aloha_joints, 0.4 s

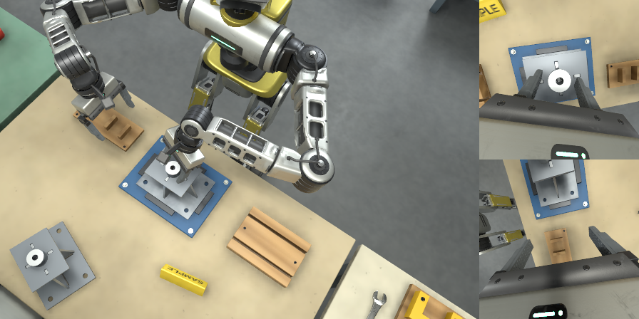R joints 81 43 -58 106 -82 100 -26, 423 -135 1050, 1 30 -95, 100 -2 0, 110. L joints 92 34 -82 116 -104 86 59, 438 60 1004, 34 -15 -93, -38 -92 1, 64. Torso joints 396. Base. Camera 692 328 1981, -36 -13 -93, -53 84 9
[1.602, 0.590, -1.438, 2.016, -1.807, 1.492, 1.033, 0.58, 1.409, 0.754, -1.020, 1.843, -1.423, 1.750, -0.446, 1.00, 0.396, 0.000, 0.000, 0.000]

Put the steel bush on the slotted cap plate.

[1.692, 0.601, -1.355, 2.038, -1.682, 1.582, 1.042, 0.58, 1.409, 0.754, -1.020, 1.842, -1.423, 1.750, -0.446, 1.00, 0.396, 0.000, 0.000, 0.000]
